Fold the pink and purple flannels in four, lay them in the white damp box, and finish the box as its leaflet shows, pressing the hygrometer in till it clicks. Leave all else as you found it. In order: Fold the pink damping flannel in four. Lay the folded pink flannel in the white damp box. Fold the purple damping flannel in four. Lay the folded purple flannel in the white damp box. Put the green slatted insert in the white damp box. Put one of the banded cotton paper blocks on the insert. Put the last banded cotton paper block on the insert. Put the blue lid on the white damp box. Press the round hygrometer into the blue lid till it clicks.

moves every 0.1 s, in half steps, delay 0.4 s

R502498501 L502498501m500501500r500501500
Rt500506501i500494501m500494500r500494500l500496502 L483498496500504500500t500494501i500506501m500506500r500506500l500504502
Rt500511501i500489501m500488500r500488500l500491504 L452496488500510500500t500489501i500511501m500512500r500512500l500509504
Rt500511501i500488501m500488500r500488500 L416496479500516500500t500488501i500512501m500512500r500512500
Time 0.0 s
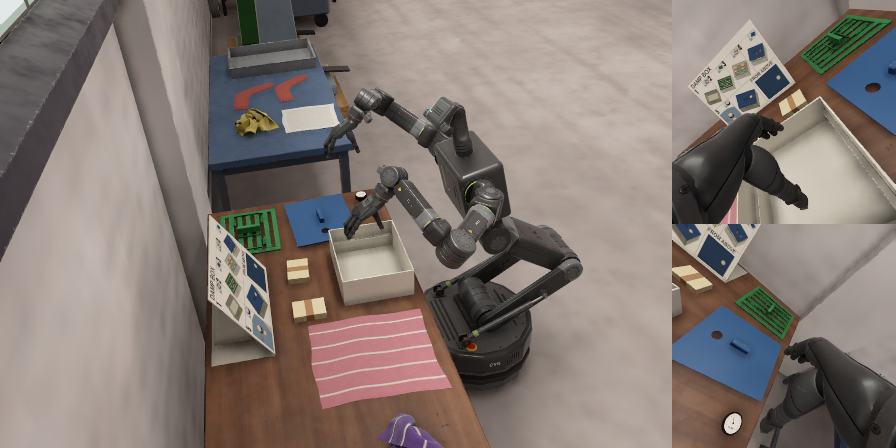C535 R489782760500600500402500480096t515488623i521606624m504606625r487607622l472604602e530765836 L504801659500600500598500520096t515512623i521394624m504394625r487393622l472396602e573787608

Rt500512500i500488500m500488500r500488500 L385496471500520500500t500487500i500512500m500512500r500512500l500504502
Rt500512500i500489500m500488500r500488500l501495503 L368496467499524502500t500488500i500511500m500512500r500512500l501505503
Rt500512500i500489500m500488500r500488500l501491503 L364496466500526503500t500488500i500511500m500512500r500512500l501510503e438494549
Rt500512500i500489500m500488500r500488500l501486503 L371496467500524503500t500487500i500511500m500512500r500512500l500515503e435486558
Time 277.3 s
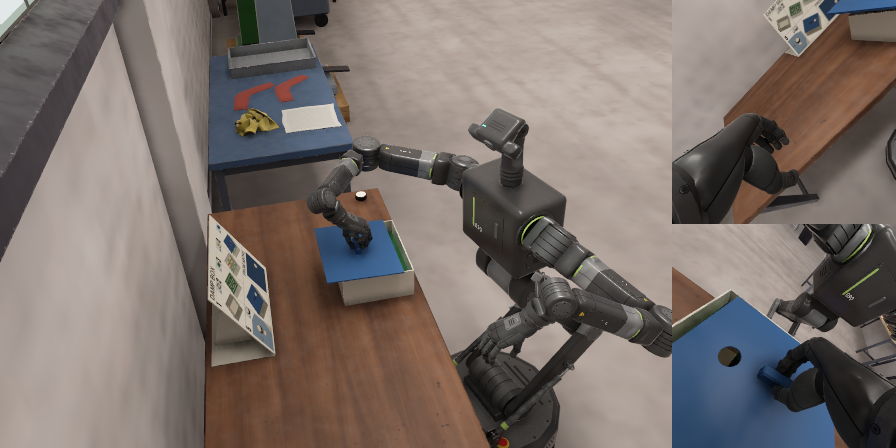C535 R499800639499600498599502516013t515531624i524559626m507560625r490543556l478542551e509749697 L583788504500600501600500496040t515481625i521426625m504425625r488425621l472424609e676774502

R508510509i498491497m499494497
R499512502t501515496
R498512499
R498512499
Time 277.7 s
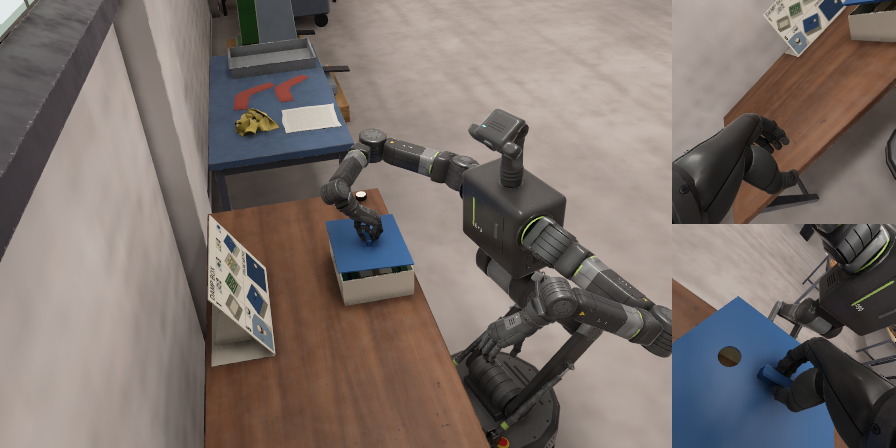C535 R508801649497600496599504515013t516531624i524559626m507560625r490543556l478542551e516750712 L583787504500600500600500496040t515481625i521426625m504425625r488425621l472424609e676774502

R500512500
R500510503t502514495i499492497
R500506503t501513496
R503504505t501512496
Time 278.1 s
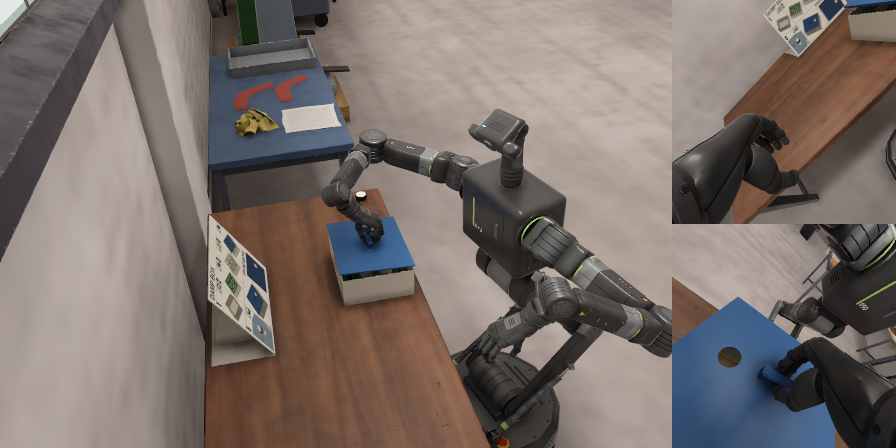C535 R508804649497600496599504515013t515531625i524559626m506560625r490543556l478542551e516751712 L583788504500600500600500496040t515481625i521426625m504425625r488425621l472424609e676774502

R505504510501500498500t502515495
R506508508503500497500t502518494i498491497m500493497
R502510504505500494500t502520493i498490496m500492496
R498512499505500494500t502522493i498489496m500491496
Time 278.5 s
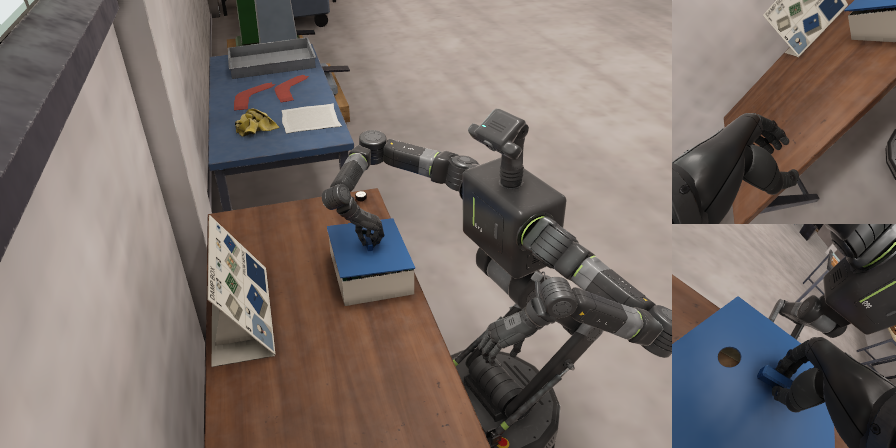C535 R508806649497600496599504515013t515531624i524559626m506560625r490543556l478542551e516752713 L583788504500600500600500496040t515481625i521426625m504425625r488425621l472424609e676774502

R498512496504500495500m499492496
Rt503522492
Rt502521493
hold
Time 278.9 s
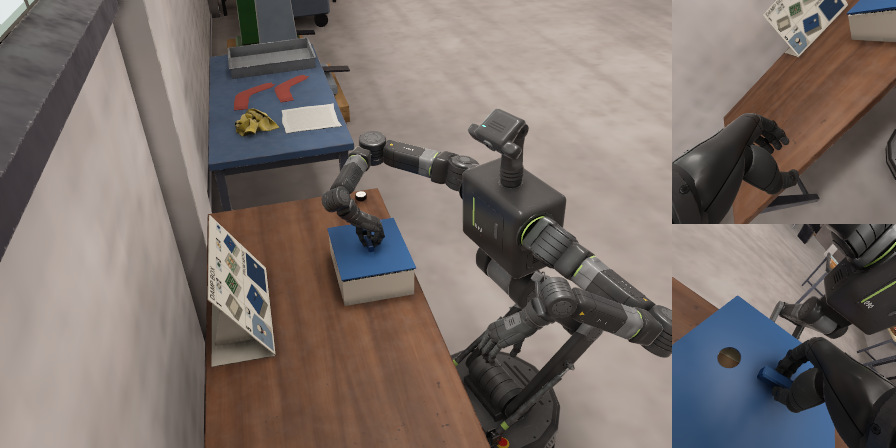C535 R508809650500600499599500515013t515531624i524558626m507559625r490543556l478542551e515753712 L583788504500600500600500496040t515481625i521426625m504425625r488425621l472424609e676774502

hold
Rt501511497i498495498m500496498
R500500500t500500499i500499500m500499500
R500494500t500499500i500501500m500501500
R498486499t500499500i500502500m500502500
R498468499t500499500i500502500m500502500e501480498
R499454502t500498500i500503500m500503500
R500456506500502500500t500493500i500510500m500508500r500499504l501498502
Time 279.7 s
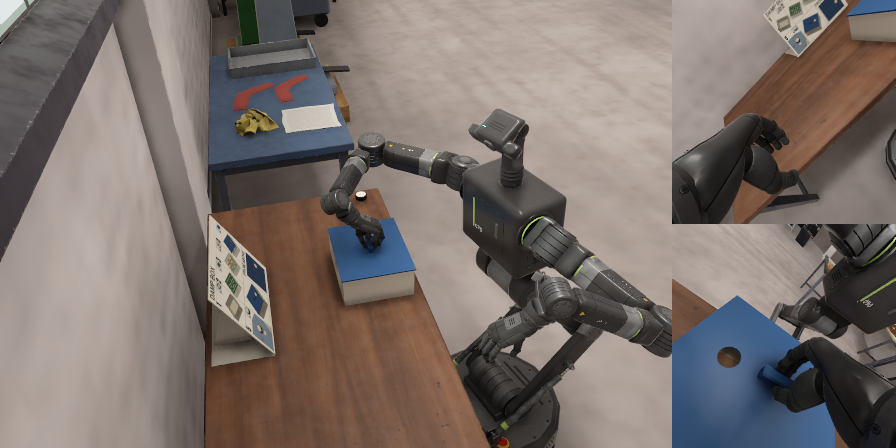C535 R508809650501600500599499515014t515530624i524559626m506560625r490543556l478542551e515753711 L583788504500600500600500496040t515481625i521426625m504425625r488425621l472424609e676774502

R500464513500508500500t500488500i500515500m500513500l501497503
R497470531501518498500t500484500i499518500m500517500r500498507l500498505
R495474556501530498500t500482500i499518500m500518500
R494482579500542500500t500483500i499516499m500517500r500501503l500500503
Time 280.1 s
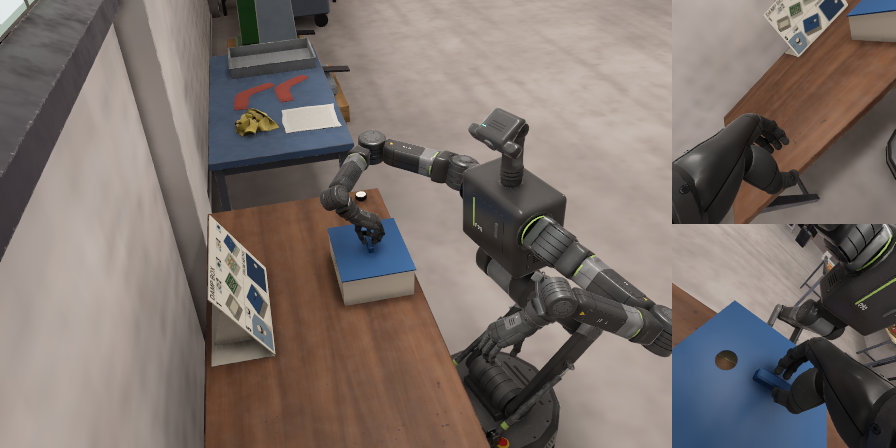C535 R508804650501600500599499515019t515528624i525561626m506562625r490543556l478542551e515750711 L583787504500600500600500496040t515481625i521426625m504425625r488425621l472424609e676774503

R495488590500550500500t500490500r500500502
R494492597502556501500m500506500r500500502l501500502
R494494597502556501500i500502500r500499502
R493494596500554500500l500500502
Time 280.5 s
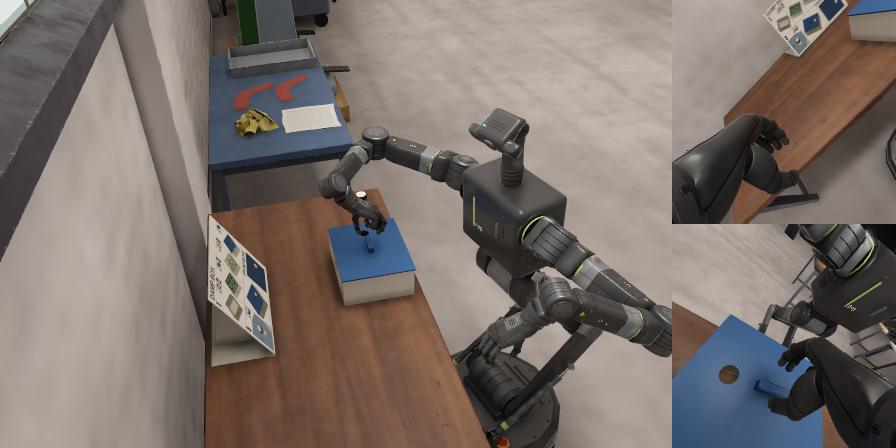C535 R508797656501600500600499503054t515512625i524581626m506580625r490541563l478539556e519749717 L583788503500600501600500496040t515481625i521426625m504425625r488425621l472424609e676774503

R494496594501554498500
R494504597501556498500l500500501
R495512595502554501500
R495518595502554501500e574528536
